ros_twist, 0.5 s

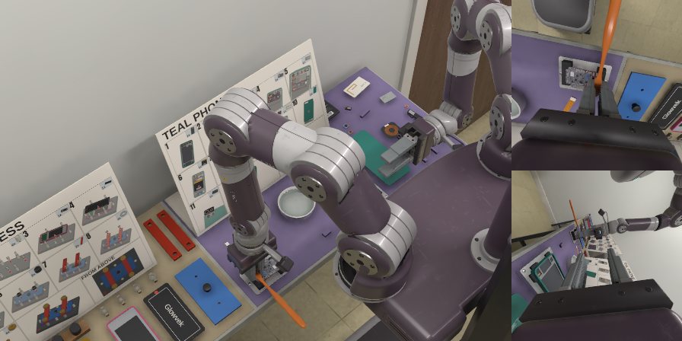R 271 -93 134, 0 100 -1, 1 1 100, 40. L 302 267 36, 1 0 -100, 0 100 0, 12. Base. Camera -296 679 1401, 48 -35 -81, -63 -77 -4

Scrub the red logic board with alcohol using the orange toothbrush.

right_twist: {linear: {x: 0.001, y: 0.000, z: 0.000}, angular: {x: 0.00, y: 0.00, z: 0.00}}
right_gripper: {position: 0.040}
left_twist: {linear: {x: 0.009, y: 0.001, z: 0.000}, angular: {x: 0.00, y: 0.00, z: 0.00}}
left_gripper: {position: 0.000}
cmd_vel: {linear: {x: 0.000, y: 0.000}, angular: {z: 0.000}}
